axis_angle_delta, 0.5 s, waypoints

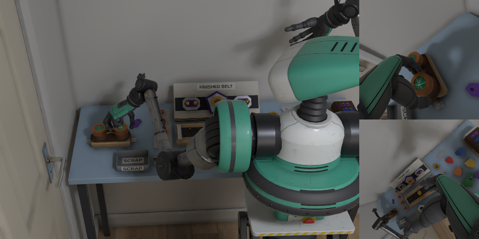R 441 -44 465, 10 91 -40, 57 -38 -73, 96, tips 15 -12 123, 21 106 124, 4 106 125, -13 107 122, -28 104 102. L 464 546 71, 0 1 -100, 4 -100 -1, 63, tips 16 -8 124, 24 -86 126, 6 -86 126, -10 -42 57, -22 -41 52. Base. Camera -868 374 1171, 78 -3 -63, -4 -100 0

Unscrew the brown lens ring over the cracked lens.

right position: 0.0 0.0 0.0
left position: -0.1 -0.1 -0.1; rotation: 0.00 0.01 -1.00 66.1; gripper: 6.4; thumb: -0.1 0.0 0.0; index: 0.0 -0.1 0.0; middle: 0.0 -0.1 0.0; ring: 0.0 0.3 0.7; little: 0.1 0.2 0.8
base: 0.0 0.0 0.0
